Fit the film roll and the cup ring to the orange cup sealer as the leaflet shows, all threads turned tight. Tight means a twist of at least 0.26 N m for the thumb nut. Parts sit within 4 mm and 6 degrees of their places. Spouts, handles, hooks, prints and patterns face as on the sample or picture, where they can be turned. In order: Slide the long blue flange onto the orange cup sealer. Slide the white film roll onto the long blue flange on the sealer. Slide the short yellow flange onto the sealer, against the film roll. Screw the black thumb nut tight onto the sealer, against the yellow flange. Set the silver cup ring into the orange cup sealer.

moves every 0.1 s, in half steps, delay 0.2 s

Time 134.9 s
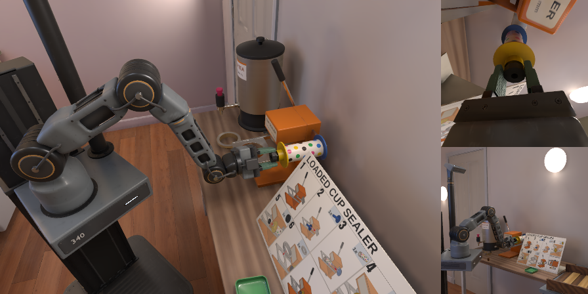C539 R533649416598500522491408539035e448573399

R500498500609500525500
R500498500607500524500
R500498500607500524500
R500498500609500525500
R500498498609500525500
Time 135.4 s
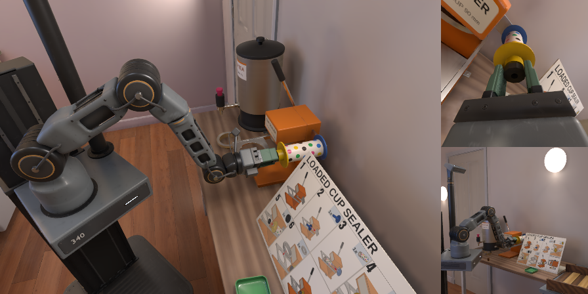C539 R533649416598500521512419443035e448573399

R500498498603500524509
R500500498578500516500
R500500500541500509500
R500498500477500495500
R500500500422500482500
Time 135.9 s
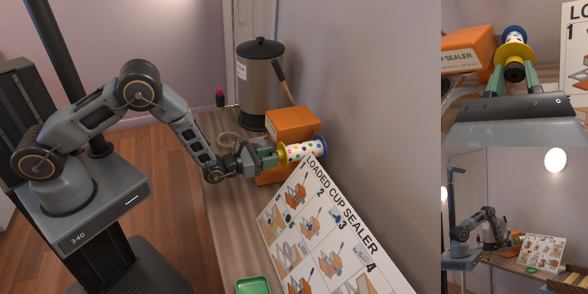C539 R533649416598500522522500402035e448573399

R498500500397500476500
R498502500391500475500
R500500500391500475500
R500500500393500476500
R500500500393500476500
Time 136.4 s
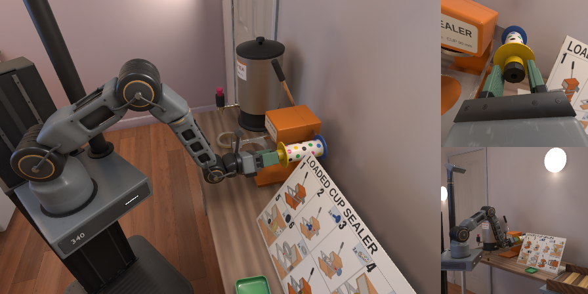C539 R533648416598500522517439422044e448573399

R500500500393502476500
R500500500393502476500
R500500502391500475500
R500500500391500475500
R500500500393500476500
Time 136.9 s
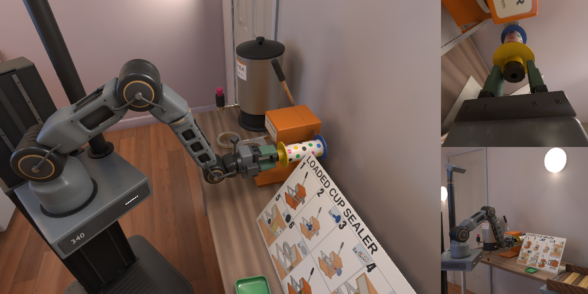C539 R533648416598500521497401511044e448573399

R500502500393500476500
R500500500397500476489
R500500498422500482500
R498500498453500490500
R498500500478500496500
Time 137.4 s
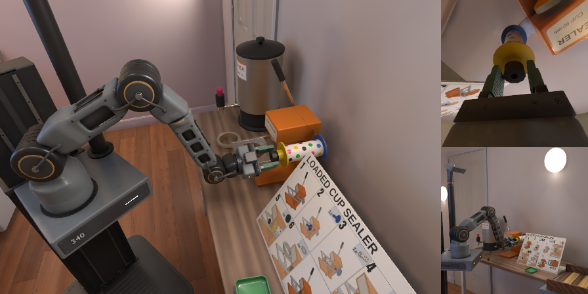C539 R533649416598500522480459589044e448573399

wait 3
R500500500500500500496
hold
hold
R500500500545500509500
R500500500590500521500
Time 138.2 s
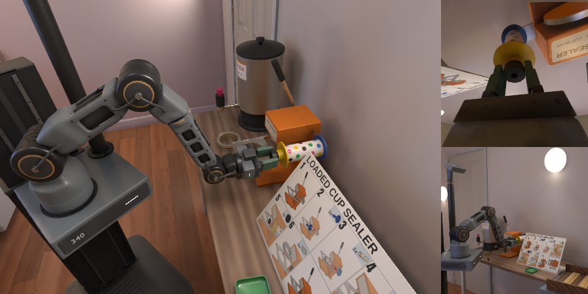C539 R533649416598500522478480596036e448573399

R500500500605500524500
R500500500607500524500
R500500500609500525500
R500500500607500524500
R500498500607500524500
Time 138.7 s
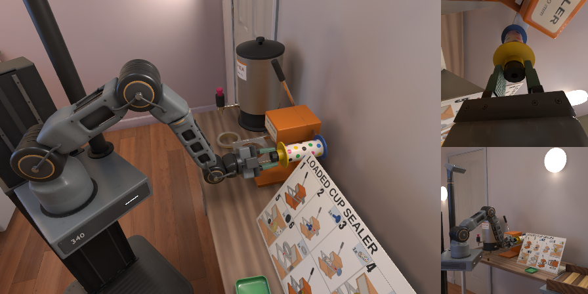C539 R533649416598500522489413548036e448573399

R500498500607500524500
R500498500609500525500
R500498500609500525500
R500498500607500524500
R500498500607498524500
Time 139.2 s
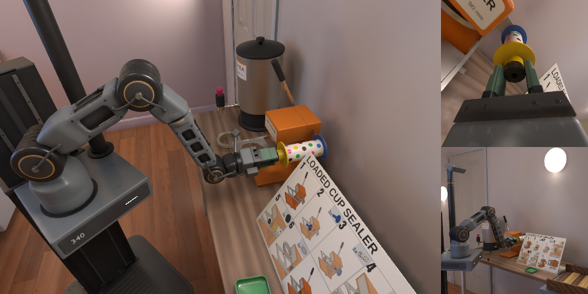C539 R533649416598500521510413451036e448573399

R500498500609498525500
R500498500603498524510
R500498500578498518509
R500498500541498509500
R500498500477498495500
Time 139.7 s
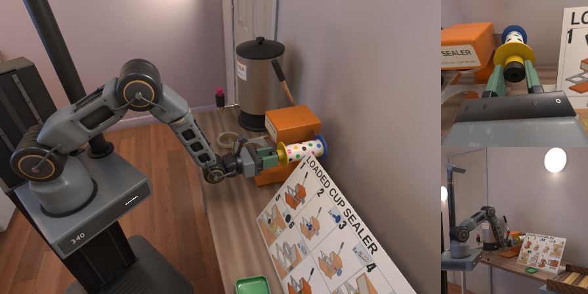C539 R533649416598500521521494402036e448573399

R500498500422500482500
R500502500397500476500
R500502500393500476500
R500500500391500475500
R500500500391500475500
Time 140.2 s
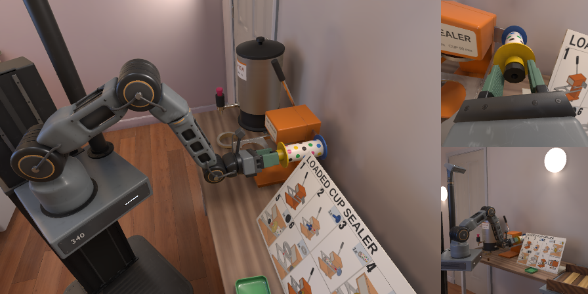C539 R534648416598500522518448416045e448573399

R500500500392500478500
R500500500393500476500
R498500500393500476500
R500502500393500476500
R500500500391500475500
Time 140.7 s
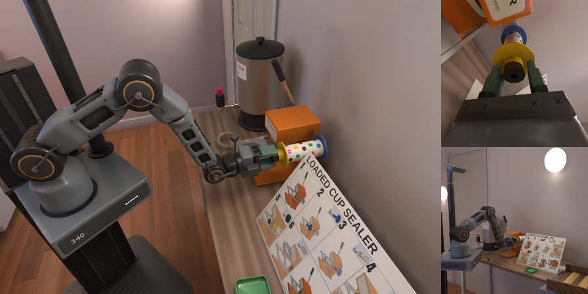C539 R533648416598500522499400501045e448573399

R500500500391500475500
R500500500393500476500
R500500500399500477488
R500500500422500482500
R500500500459500489500
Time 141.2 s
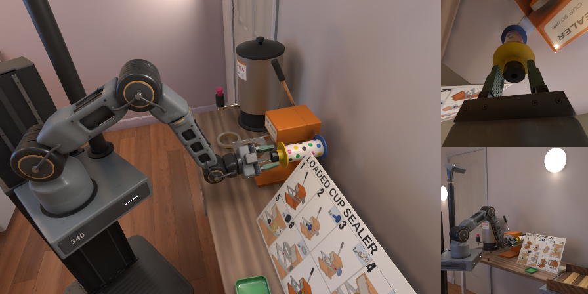C539 R533649416598500522481450584045e448573399

R500500500522500504500
R500500500578500518500
R500500500603500524500
R500498500607500524500
R500498500609500525496
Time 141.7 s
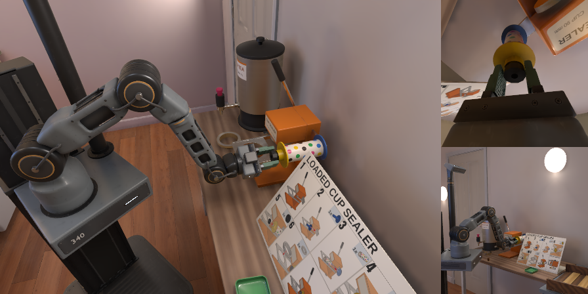C539 R534649416598500522482441579037e448573399

R500498500609500525500
R500498500607500524500
R500498500607500524500
R500498500609500525500
R500498500609500525500
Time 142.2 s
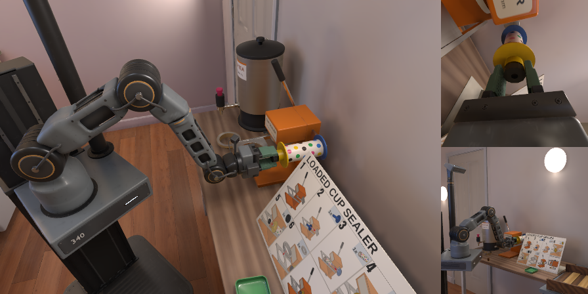C539 R534649416598500521502400490037e448573399

R500498500607500524500
R500498500607500524500
R500500500607500524500
R500500498603500524510
R500500498578500516508
